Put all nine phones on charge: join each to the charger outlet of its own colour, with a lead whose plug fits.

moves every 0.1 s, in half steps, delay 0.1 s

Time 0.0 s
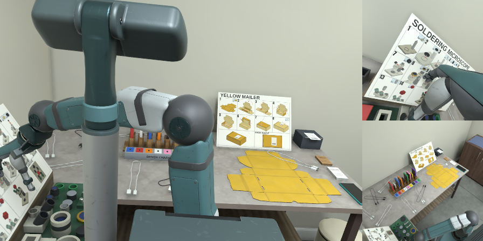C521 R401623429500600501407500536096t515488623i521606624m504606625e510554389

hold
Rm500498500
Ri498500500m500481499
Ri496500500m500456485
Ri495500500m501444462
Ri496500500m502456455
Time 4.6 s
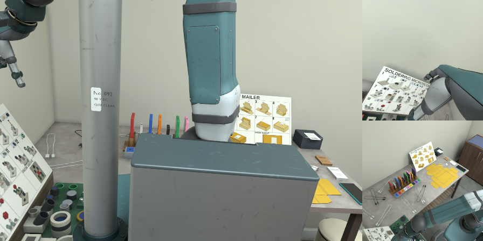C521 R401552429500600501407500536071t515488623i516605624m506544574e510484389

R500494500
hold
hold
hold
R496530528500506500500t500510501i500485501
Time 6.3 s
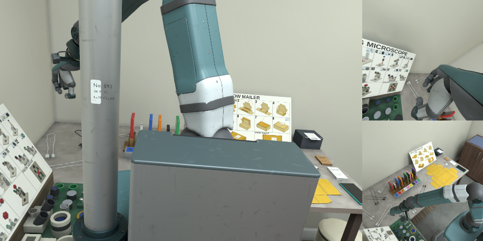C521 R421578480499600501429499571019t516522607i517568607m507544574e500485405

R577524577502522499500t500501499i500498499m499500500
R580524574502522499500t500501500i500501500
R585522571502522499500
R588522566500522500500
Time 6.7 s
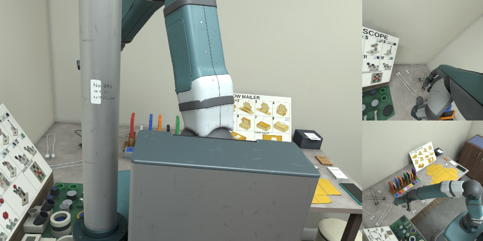C521 R437584496498600502442497582017t517523606i517569607m506544574e501487411

R591522563499522498500
R593522560502520499500
R596520555502520499500
R598520548500522500500
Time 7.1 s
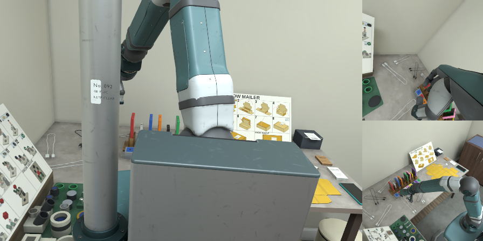C521 R456589508499600502456498590018t517524606i517570607m506544574e504488416

R599518546500522500500
R602520543502522499500
R605520538502522499500
R605518532502522499500
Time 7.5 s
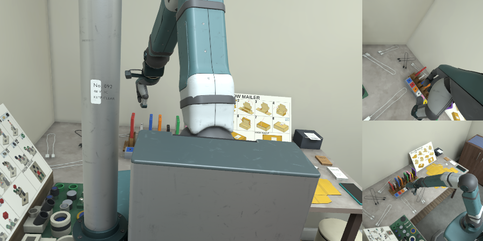C521 R477593518499600503472497596018t517524606i517570607m506544574e509489421

R606516527500520500500
R609518522499520498500
R609518518500522500500
R610518513502522499500
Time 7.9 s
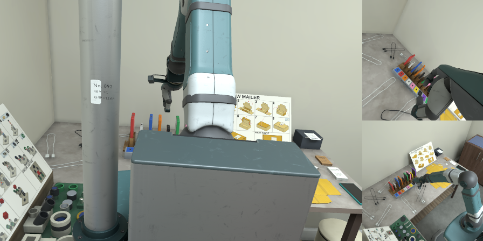C521 R500597523500600503488497599018t517524606i517570607m506544574e514490425

R611516509502522499500
R610516505500522500500
R611516501499522498500
R611516494501520498500
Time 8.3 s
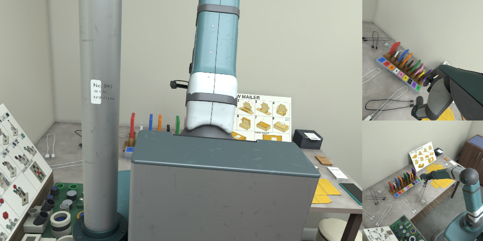C521 R523601525500600503505497600018t517524606i517570607m506544574e521492427

R610516491502522499500
R608514485500522500500
R609514480499522498500
R608516477499522498500
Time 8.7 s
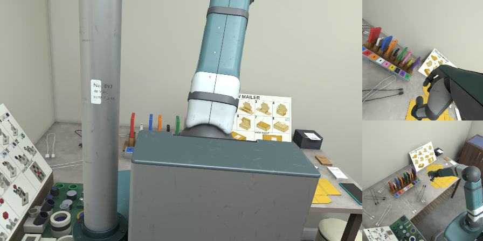C521 R545604522501600503522497598018t517524606i517570607m506544574e528493428

R607516473500522500500
R607514466499522498500
R606514463501522498500
R602514457501522498500
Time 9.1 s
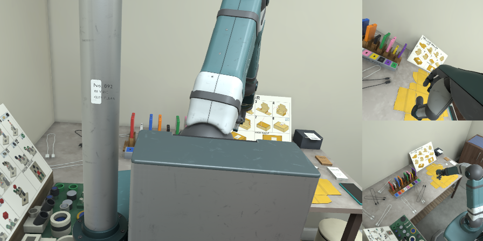C521 R568608516501600503537496593018t517524606i517570607m506544574e536494428

R599514454500522500500
R598514450500522500500
R596514445499522498500
R595514441499522498500
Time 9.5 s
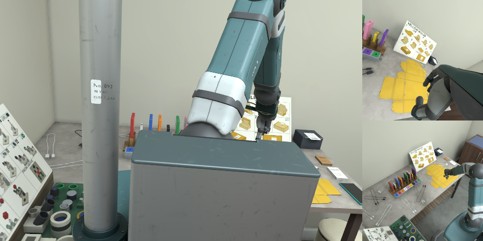C521 R589611506502600504553496585018t517524606i517570607m506544574e543495427

R592512437499522498500
R589512434499522498500
R579512435500520500500
R550508458500512500500
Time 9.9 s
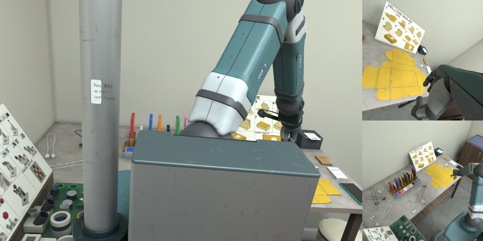C521 R608614492503600503566496575018t517524606i517570607m506544574e551496423

R520502484
hold
hold
R501500498500500500500
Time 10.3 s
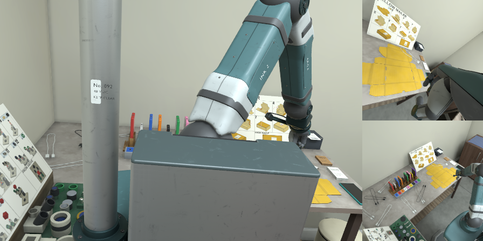C521 R612615489503600503568496573018t517524606i517570607m506544574e554497422

hold
hold
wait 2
R532506468500510500500
R564510435500518500500
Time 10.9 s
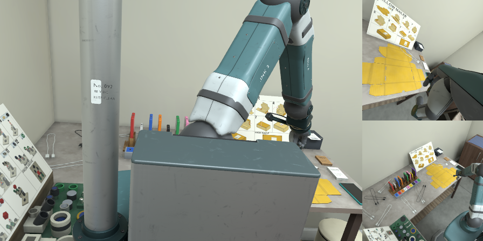C521 R612615488503600503569496573018t517524606i517570607m506544574e554497422

R575512422500522500500
R572514418500522500500
R567514416500522500500
R566512412499522498500
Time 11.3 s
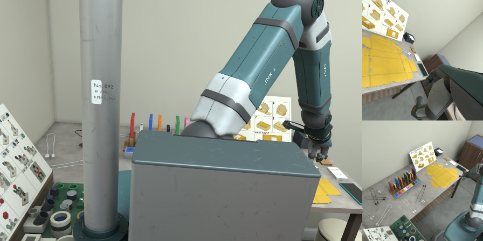C521 R626617473503600503579496561018t517524606i517570607m506544574e560498417

R562512407499522498500
R557512404500522500500
R550512402500522500500
R548512400499522498500
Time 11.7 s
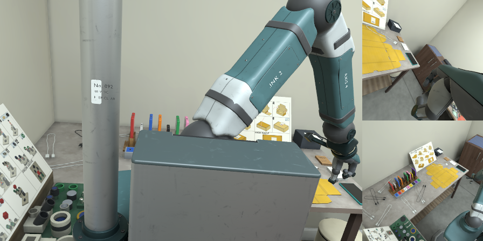C521 R639620454504600502588496547018t517524606i517570607m506544574e566499411

R545512399499522498500
R540512396500522500500
R533510394500522500500
R531510393500522500500
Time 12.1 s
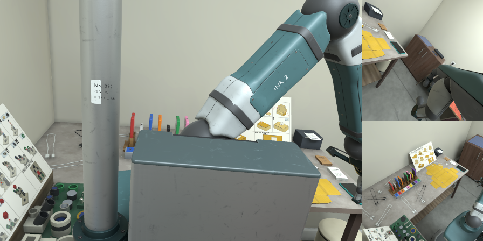C521 R648623433504600502595495531018t517524606i517570607m506544574e571500403

R527512392500522500500
R522512391500522500500
R516510391498522499500
R511510390498522499500
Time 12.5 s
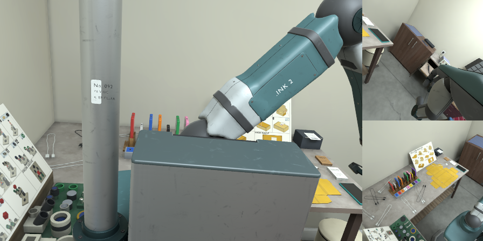C521 R654625410504600501599495514018t517524606i517570607m506544574e574501394

R507510390500522500500
R505512390500522500500
R499512390500522500500
R494510389500522500500
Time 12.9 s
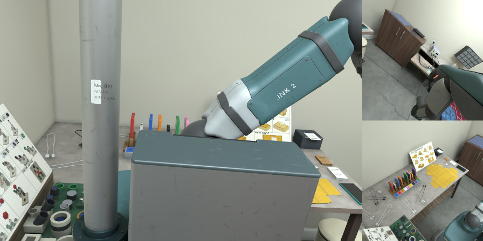C521 R656628387505600500600495498018t517524606i517570607m506544574e576502385

R488508389498522499500
R487508398498520499500
R489506434500514500500
hold
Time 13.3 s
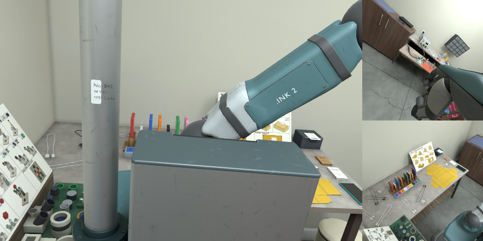C521 R653630364505600499598495481018t517524606i517570607m506544574e577504375

hold
R499500498
hold
hold
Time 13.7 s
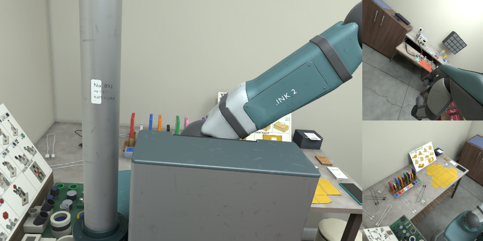C521 R653630361505600499598495479018t517524606i517570607m506544574e577504374

B503500502
B511500509
B523500518
B535501527
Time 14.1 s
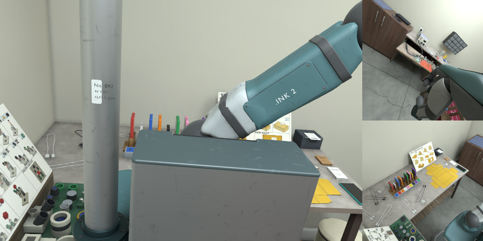C521 R653630364505600500598495480018t517524606i517570607m506544574e577504376

B546501535
R499500502 B554502541
R499500502 B559502545
B562503548
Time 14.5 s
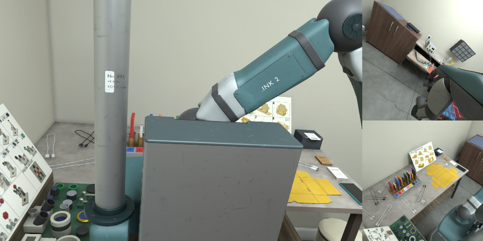C521 R652630397505600500599495490018t517524606i517570607m506544574e575504401

B563503548
B562503546
B558502542
B551502538
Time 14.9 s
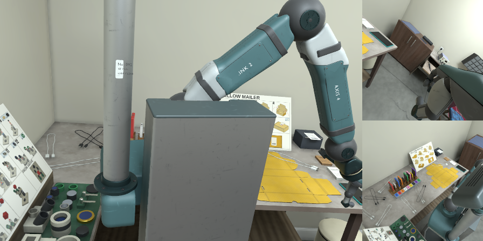C521 R644630444505600500600495505018t517524606i517570607m506544574e568504436

B542502532
B531501524
B520501513
R501500496 B508501506
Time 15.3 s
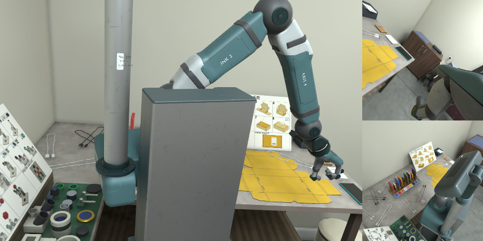C521 R635630475505600501599495515018t517524606i517570607m506544574e560504459

B501500505
B499500511
B499500521
B500500530
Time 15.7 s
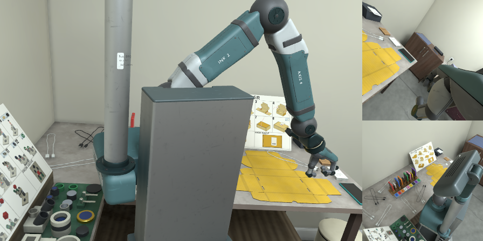C521 R634630479505600501598495517018t517524606i517570607m506544574e558504462

R501500502 B500500538
B500500545
B500500552
B500500558
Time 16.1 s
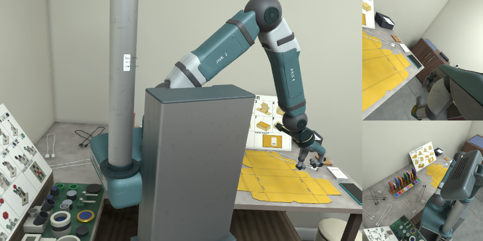C521 R628630493505600502596495528018t517524606i517570607m506544574e556504468

R498500501 B500500563
B500500568
R498498501500498500500 B500500572
B499500576
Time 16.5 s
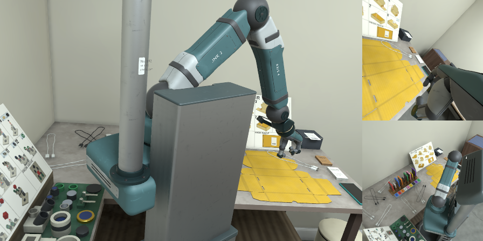C521 R616630515504600503589495545018t517524606i517570607m506544574e549504477

B499500579
R500500500500500500500 B500501581
B500500582
B500500581
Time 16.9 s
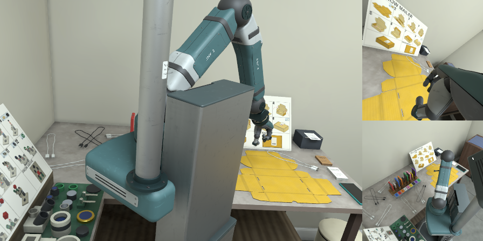C521 R594630539504600503575495566018t517524606i517570607m506544574e538504486

B500500580
B500500579
B499501577
B499501573
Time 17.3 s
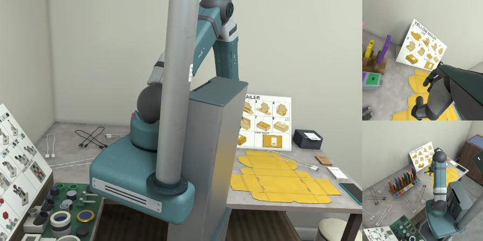C521 R567630557503600504557495582018t517524606i517570607m506544574e526504492

B500501569
R500500500 B500501564
B500501557
B499501551
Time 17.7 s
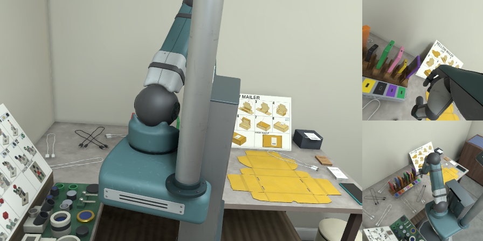C521 R540630567502600505538495592018t517524606i517570607m506544574e514504495

R502500499 B499501544
B500501537
B500501529
B500501521
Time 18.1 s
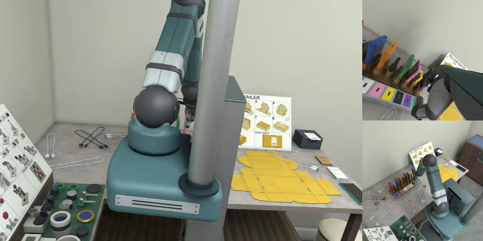C521 R522630571501600505525495597018t517524606i517570607m506544574e506504495

B499501513
R502500501
hold
R500500500
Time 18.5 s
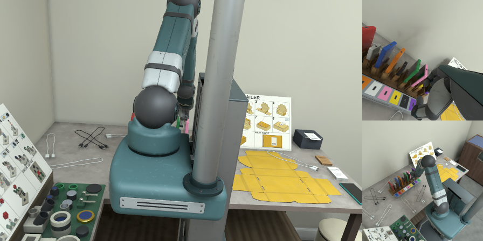C521 R517630571501600505521495598018t517524606i517570607m506544574e504504495

hold
hold
R497504497 B500500500
R478528483499494498500
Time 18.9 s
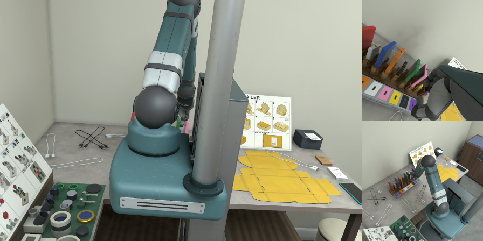C521 R517630571501600505521495598018t517524606i517570607m506544574e504504495

R459556468499488496500
R451568460501486496500
R450568458501484496500
R452568458499484496500
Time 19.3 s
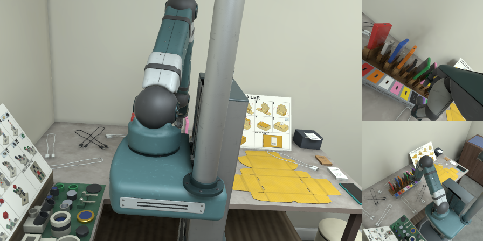C521 R510640566503600505513495599018t517524606i517570607m506544574e502508500

R452568458499484496500
R454570457501486496500
R458570458501486496500
R467570466499488496500
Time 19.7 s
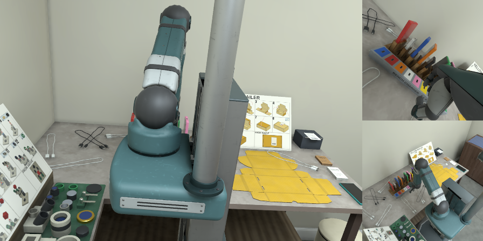C521 R500655556506600505502495600018t517524606i517570607m506544574e498518508

R478568475499492498500
R488558487499494498500
R495544497
R499524498
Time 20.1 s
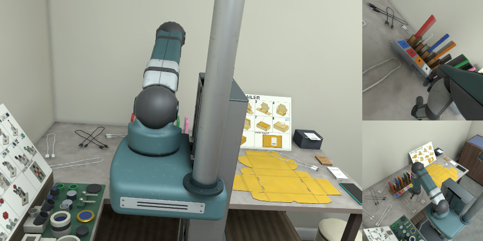C521 R495670551508599506494495600018t517524606i517570607m506544574e496531516

hold
hold
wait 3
R498498501
hold
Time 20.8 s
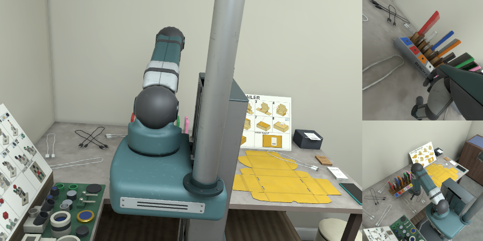C521 R495673551508600505494495600018t517524606i517570607m506544574e496533517

R500500500
hold
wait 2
R500504500
R500506500
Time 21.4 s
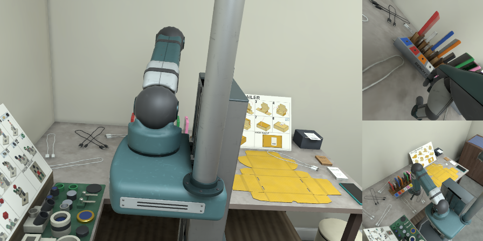C521 R495673551508600505494495600018t517524606i517570607m506544574e496533517

R500506500
R500506500
R500506500
R500506500
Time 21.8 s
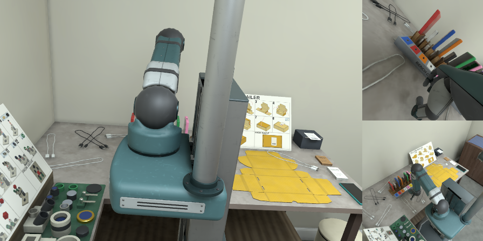C521 R495674551508600505494495600018t517524606i517570607m506544574e496535518

R500506500
R500504500
R500504500
R500506500
